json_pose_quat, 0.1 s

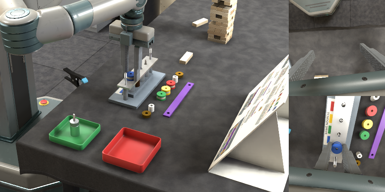R 554 -275 82, 0 0 -100, 100 -9 0, 29. L 455 147 151, 0 0 -100, 0 100 0, 128. Camera 1017 -1491 843, -27 79 -54, 94 34 2
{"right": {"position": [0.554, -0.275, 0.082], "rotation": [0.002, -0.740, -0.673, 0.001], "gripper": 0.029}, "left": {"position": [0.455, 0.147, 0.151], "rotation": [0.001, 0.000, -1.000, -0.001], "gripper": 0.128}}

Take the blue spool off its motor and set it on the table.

{"right": {"position": [0.554, -0.275, 0.088], "gripper": 0.000}}
